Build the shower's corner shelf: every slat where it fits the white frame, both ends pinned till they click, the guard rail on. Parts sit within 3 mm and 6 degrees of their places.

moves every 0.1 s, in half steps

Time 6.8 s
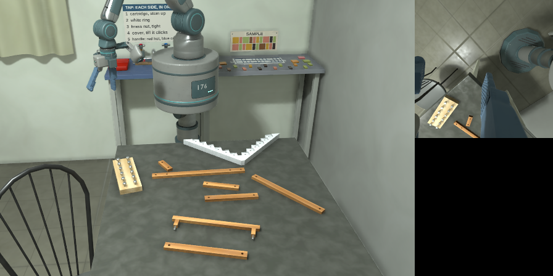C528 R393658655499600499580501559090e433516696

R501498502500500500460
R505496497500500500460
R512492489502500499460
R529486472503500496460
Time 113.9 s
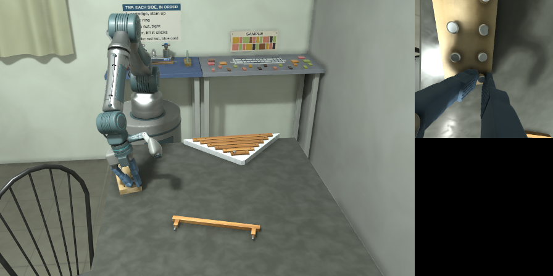C528 R434707543525597500597475505012e422583616

hold
hold
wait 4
R501490502
R501482502
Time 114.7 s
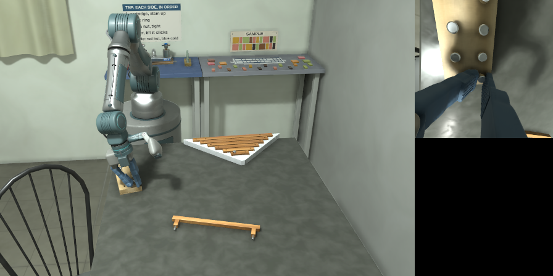C528 R434706543525597500597475505011e422582616

R501468502
R502458504
R513452509
R530454519
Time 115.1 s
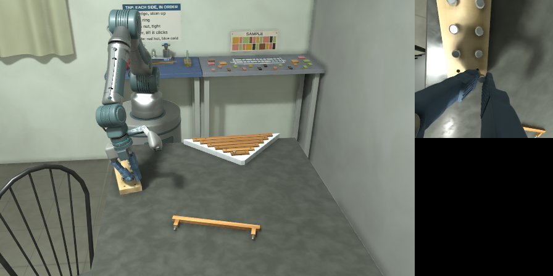C528 R435699544525597500597475505011e422579619

R554464531
R573474542
R589484552501500502500
R598488556
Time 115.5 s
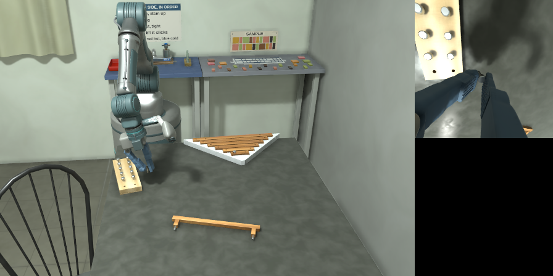C528 R448694551524597500597476505011e429574626

R604490560
R604490560500500500500
R603490558
R603492558
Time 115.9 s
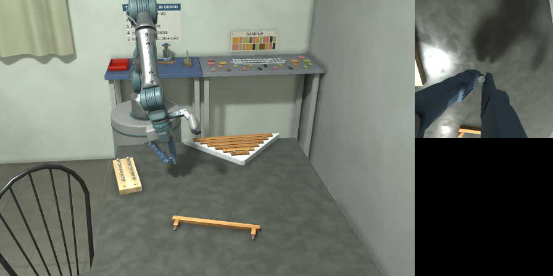C528 R469693562523597500597477505011e438569633

R603494558500498500500
R603496558
R603498558500500500500
R601500559
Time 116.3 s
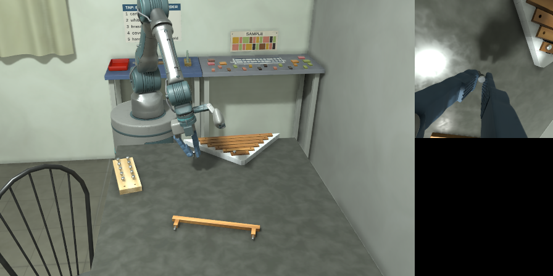C528 R487692572522597500597478506011e446568639

R601502559500500500500
R602504556
R602506556
R602506556500500500500
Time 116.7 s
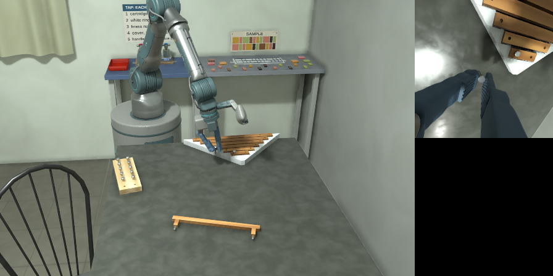C528 R508693583521598500598479505011e455568643

R600506557
R599506555
R590506551
R578504544
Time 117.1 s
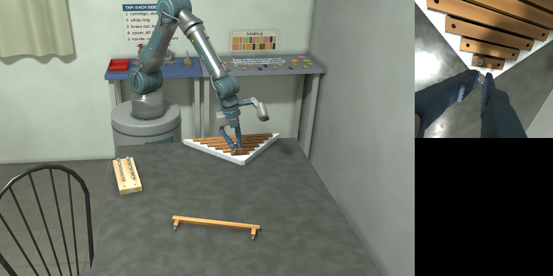C528 R531695595521598500598479505011e465571646

R555502533500500500500
R535500520
hold
hold
